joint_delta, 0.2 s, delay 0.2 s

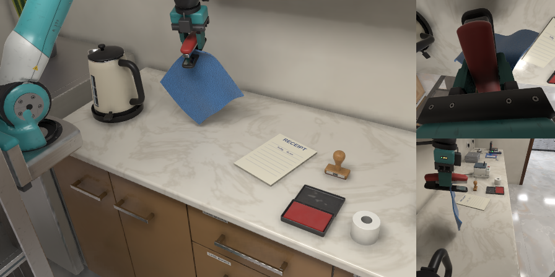R joints 16 30 93 -7 50 152, 727 -219 290, 14 4 -99, 29 -96 0, 35. Torso joints 731. Camera -238 -957 786, 66 49 -57, 55 -83 -7

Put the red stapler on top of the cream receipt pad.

R503533492456415526490
